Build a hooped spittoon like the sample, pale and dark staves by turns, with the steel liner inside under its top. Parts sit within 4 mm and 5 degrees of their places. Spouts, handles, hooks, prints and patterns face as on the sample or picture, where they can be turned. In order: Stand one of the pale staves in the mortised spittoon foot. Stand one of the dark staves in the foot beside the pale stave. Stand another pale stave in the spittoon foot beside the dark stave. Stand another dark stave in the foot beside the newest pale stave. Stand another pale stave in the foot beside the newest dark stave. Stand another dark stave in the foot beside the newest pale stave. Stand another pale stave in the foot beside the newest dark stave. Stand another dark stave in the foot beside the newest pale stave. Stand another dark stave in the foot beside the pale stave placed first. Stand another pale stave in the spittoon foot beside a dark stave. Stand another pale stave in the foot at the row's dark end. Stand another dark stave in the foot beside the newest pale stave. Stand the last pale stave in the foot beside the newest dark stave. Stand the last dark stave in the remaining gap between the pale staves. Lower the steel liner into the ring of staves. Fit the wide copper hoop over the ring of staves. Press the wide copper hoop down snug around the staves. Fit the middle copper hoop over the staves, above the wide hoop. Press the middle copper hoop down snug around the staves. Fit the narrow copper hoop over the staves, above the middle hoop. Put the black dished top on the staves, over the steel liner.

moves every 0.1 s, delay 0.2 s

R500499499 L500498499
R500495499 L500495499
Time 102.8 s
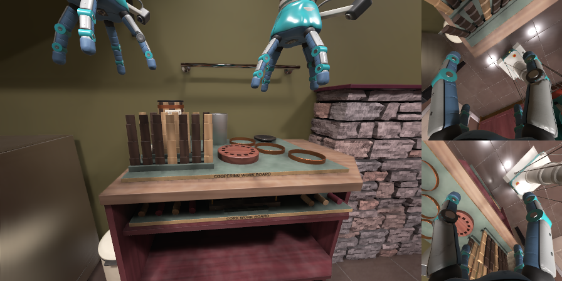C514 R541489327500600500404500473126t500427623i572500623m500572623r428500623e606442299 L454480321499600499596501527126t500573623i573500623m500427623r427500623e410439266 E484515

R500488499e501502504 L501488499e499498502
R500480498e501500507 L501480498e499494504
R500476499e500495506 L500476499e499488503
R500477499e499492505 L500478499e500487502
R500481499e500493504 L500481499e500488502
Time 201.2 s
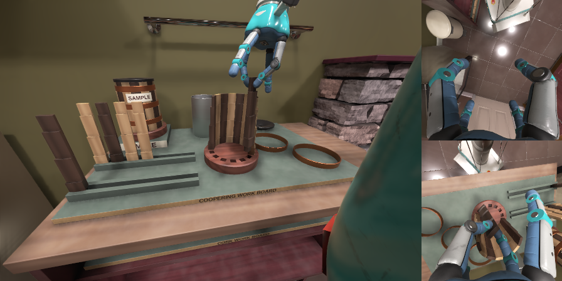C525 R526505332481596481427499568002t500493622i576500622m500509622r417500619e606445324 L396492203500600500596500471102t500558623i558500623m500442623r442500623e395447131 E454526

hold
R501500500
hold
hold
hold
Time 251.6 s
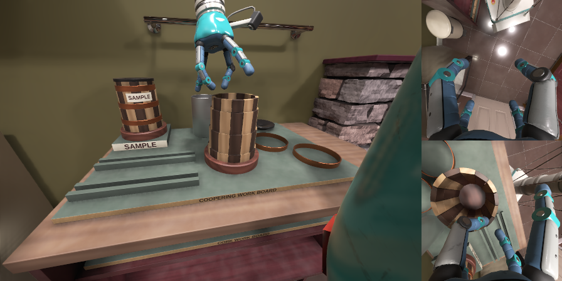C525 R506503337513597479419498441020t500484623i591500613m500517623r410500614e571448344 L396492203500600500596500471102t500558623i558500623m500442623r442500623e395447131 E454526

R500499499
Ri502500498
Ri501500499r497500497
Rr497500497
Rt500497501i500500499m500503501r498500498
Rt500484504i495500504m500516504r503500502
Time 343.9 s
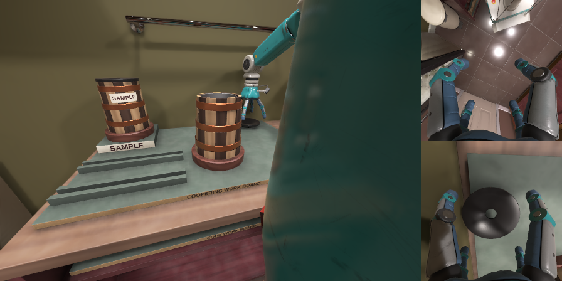C525 R548544419500600500451500413126t500424621i576500621m500576621r424500621e567462356 L404492178500600500600500495102t500558623i557500623m500443624r442500623e421445109 E440526

hold
R501504500
R501510501
R501517501
R500519500t500505502i496500502m500497502r504500502
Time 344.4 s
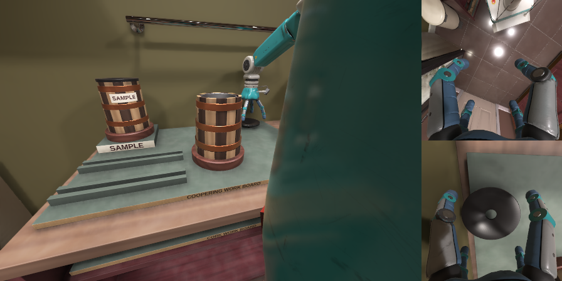C525 R548546420500600500451500413126t500424621i576500621m500576621r424500621e566463357 L404492178500600500600500495102t500558623i557500623m500443624r442500623e421445109 E440526

R501517499t500513502i488500502m500490502r512500502
R501512500i488500502m500489502
R501506500i488500500m500489500r512500500
Rt500499501i498500501m500498501r502500501
Rt500507503i487500504m500485504r513500504
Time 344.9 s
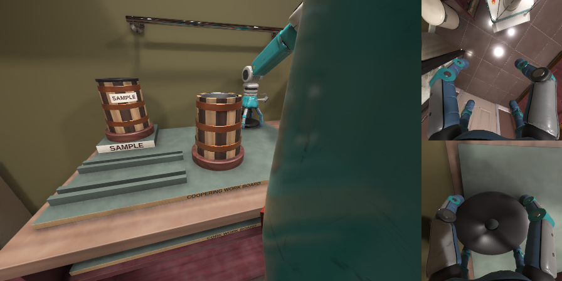C525 R548554420500600500451500413118t500434623i565500623m500567623r435500623e564468358 L404492178500600500600500495102t500558623i557500623m500443624r442500623e422445109 E440526

R500499499t500518504i473500504m500472505r527500504
Rt500523503i466500502m500465503r534500502
R500499500
R500493500
R500486499
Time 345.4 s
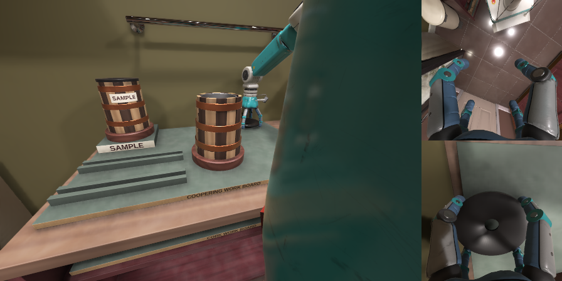C525 R548554420500600500451500413115t500435625i563500625m500564624r437500625e564468358 L404492178500600500600500495102t500558623i557500623m500443624r442500623e422445109 E440526

R498475496
R495467490
R489460479
R483457468
R479455461
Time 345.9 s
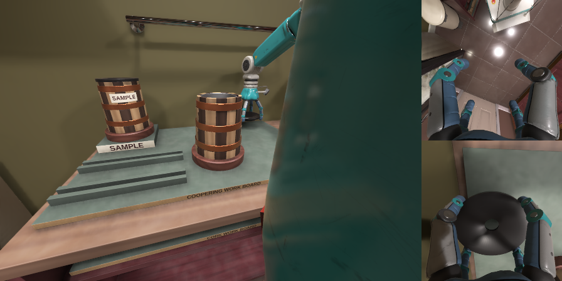C525 R545541415500600500451500413115t500435625i563500625m500565624r437500625e571458354 L404491178500600500600500495102t500558623i557500623m500443624r442500623e421445109 E440526

R477456457
R476458456
R475458455
R475458454i468499501r533499501
R475460454i468499501r533499501
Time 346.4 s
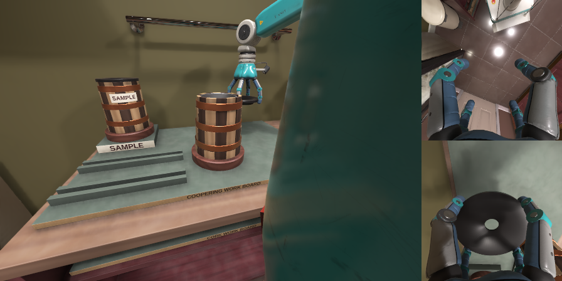C525 R532518392500600501451501413115t500435625i563500625m500565624r437500625e583447345 L404492178500600500600500495102t500558623i557500623m500443624r442500623e421445109 E440526

R475468453i468498501r533498501
R475477452i468498501r533498501
R475487451t500520502i468498501r533498501
R474493451i468498501r533498501
R479498459i468498501r533498501
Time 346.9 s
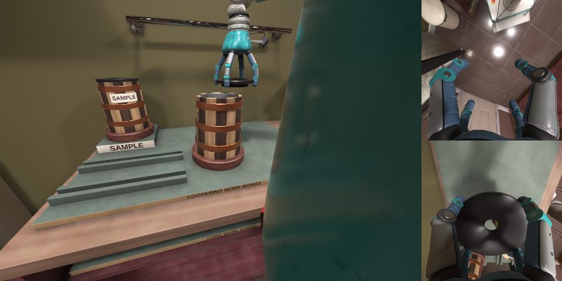C525 R518504367501600501451501413115t500436625i563500625m500564625r437500625e585445342 L404492178500600500600500495102t500558623i557500623m500443624r442500623e421445109 E440526

R484501468i468498501r533498501
R488502476i468498501r533498501
R490501481i468498501r533498501
R493500486i468498501r533498501
R495500490i468498501r533498501
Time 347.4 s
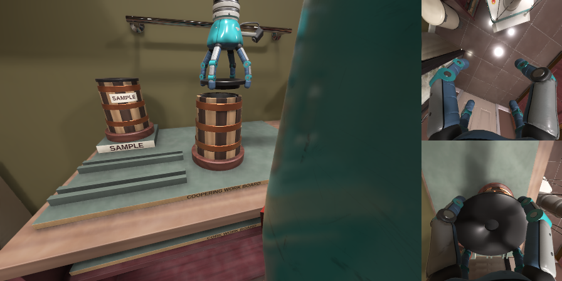C525 R509504351501600501451501413114t500436625i563500625m500564625r437500625e581446346 L404492178500600500600500495102t500558623i557500623m500443624r442500623e421445109 E440526

R497500494499499501500i468498501r533498501
Ri468498501r533498501
R501499500500500500500i468498501r533498501
Ri468497501r533497501
Ri468497501r533497501
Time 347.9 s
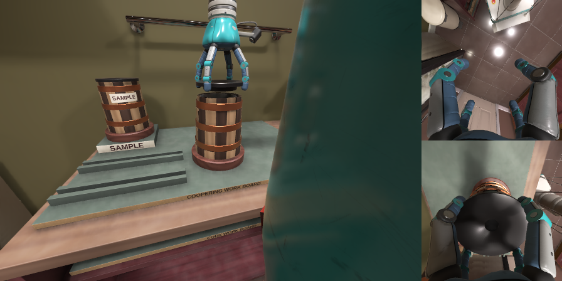C525 R508505348500600500451500413114t500436625i563500625m500564625r437500625e579446347 L404492178500600500600500495102t500558623i557500623m500443624r442500623e421445109 E440526

Ri468497501r533497501
Ri468497501r533497501
Ri468497501r533497501
Ri468497501r533497501
Ri468497501r533497501
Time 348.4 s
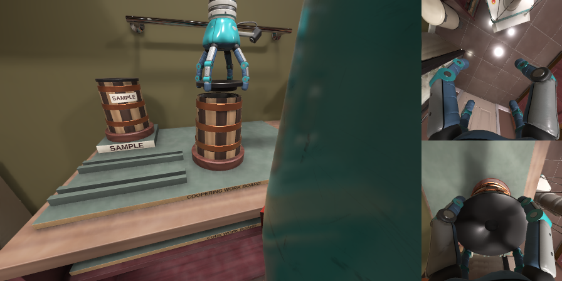C525 R508505348500600500451500413114t500436625i563500625m500564625r437500625e579446347 L404492178500600500600500495102t500558623i557500623m500443624r442500623e421445109 E440526

Ri468497501r533497501
R500500500499500503500i468497501r533497501
R499502500498500505500i468497501r533497501
R499503500497500506500i468497501r533497501
R499504500497500506500i468497501r533497501
